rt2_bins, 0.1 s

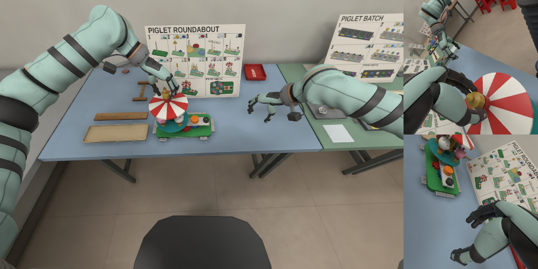R 514 -196 122, 0 0 -100, 70 71 0, 51, tips 13 8 105, 20 71 105, 5 71 106. L 544 130 189, 0 1 -100, 11 99 1, 31, tips 12 -17 104, 20 -61 105, 6 -61 106. Base. Head 1 46. Camera 170 2 518, 54 1 -84, 2 -100 0

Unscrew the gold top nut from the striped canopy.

0 128 128 128 128 128 128 95 128 128 128 128 128 128 128 128 128 128 128 128 128 128 117 158 128 128 128 128 128 128 128 128 128 128 128 128 128 128
